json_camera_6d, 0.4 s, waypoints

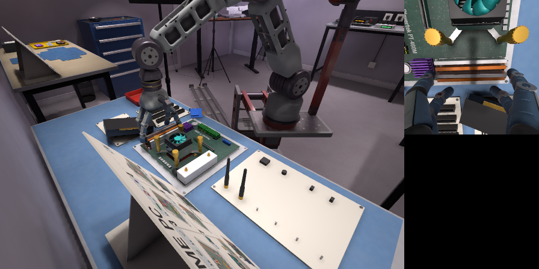R -153 -22 704, 1 82 57, -73 40 -56, 126, tips 18 -75 146, 18 74 147, -18 44 148, -18 -45 147. Base. Camera 439, -1 -81 -59
{"arm": {"position": [-0.153, -0.022, 0.704], "rotation": [0.687, 0.412, -0.599, -0.727, 0.397, -0.560], "gripper": 0.126, "thumb": [0.018, -0.075, 0.146], "index": [0.018, 0.074, 0.147], "middle": [-0.018, 0.044, 0.148], "ring": [-0.018, -0.045, 0.147]}, "base": [0.000, 0.000, 0.000]}

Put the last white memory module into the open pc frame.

{"arm": {"position": [-0.152, -0.037, 0.692], "rotation": [0.687, 0.420, -0.594, -0.727, 0.405, -0.554], "gripper": 0.126, "thumb": [0.018, -0.075, 0.146], "index": [0.018, 0.073, 0.147], "middle": [-0.018, 0.072, 0.147], "ring": [-0.018, -0.071, 0.147]}, "base": [0.000, 0.000, 0.000]}
